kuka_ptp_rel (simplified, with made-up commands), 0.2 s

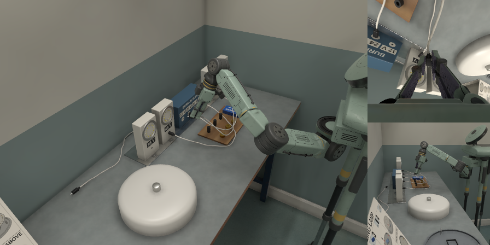R joints -58 114 66 83 -91 -104 -59, 789 147 191, 34 20 -92, -51 86 0, 13. Torso joints 580. Base. Camera 288 1146 976, 39 -70 -60, -88 -47 -4

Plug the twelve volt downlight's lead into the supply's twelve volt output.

PTP_REL {A1 3.21, A2 -1.85, A3 0.67, A4 -2.39, A5 -0.03, A6 1.11, A7 6.54}
GRIP(0.0)
